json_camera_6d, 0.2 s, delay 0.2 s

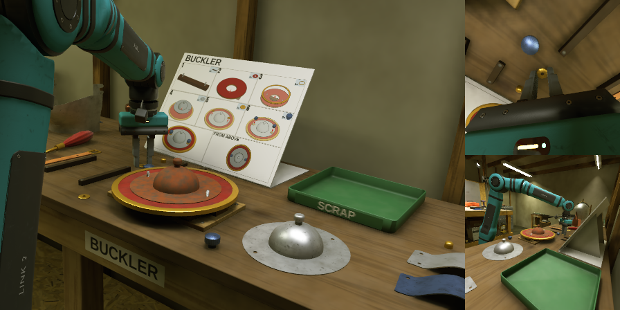R -221 16 1071, -7 96 28, -93 3 -36, 20. Camera 342, 7 -96 -28
{"arm": {"position": [-0.221, 0.016, 1.071], "rotation": [0.353, 0.285, -0.891, -0.933, 0.034, -0.359], "gripper": 0.020}}

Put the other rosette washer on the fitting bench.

{"arm": {"position": [-0.221, 0.017, 1.071], "rotation": [0.353, 0.285, -0.891, -0.933, 0.034, -0.359], "gripper": 0.033}}
